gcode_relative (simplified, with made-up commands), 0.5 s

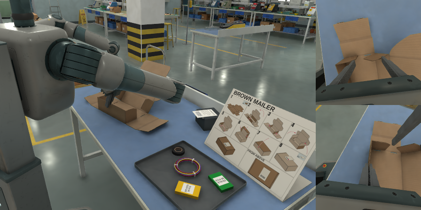R 505 99 68, 8 46 -89, 98 -19 0, 3. L 658 172 103, 0 0 -100, 98 -21 0, 101. Base. Camera -416 -827 684, 76 48 -43, 54 -84 1

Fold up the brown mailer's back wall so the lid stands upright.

T1 G91 G1 X-0.3 Y0.3 Z0.2 A0.0 B0.0 C0.0 S0.0
T2 G91 G1 X-35.6 Y8.1 Z-10.2 A0.8 B3.1 C-0.1 S96.3
